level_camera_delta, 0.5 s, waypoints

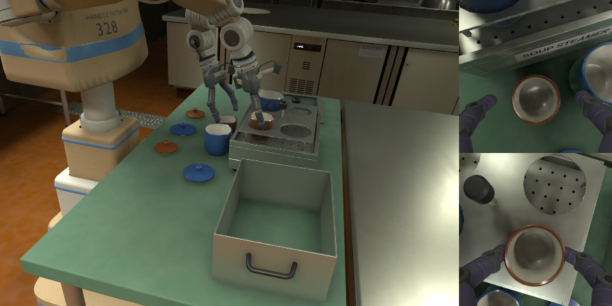R 109 400 894, 35 94 0, 0 0 -100, 60, tips 0 -39 146, 0 37 147. L 16 457 1062, 38 90 -22, -50 0 -87, 95, tips 0 56 147, 0 -55 147. Base. Camera 1343, 3 50 87, 100 -6 0

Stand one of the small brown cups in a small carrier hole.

R500498500500500500502t500498500i500502500 L501523500500500500474t500487500i500513500 B500500500
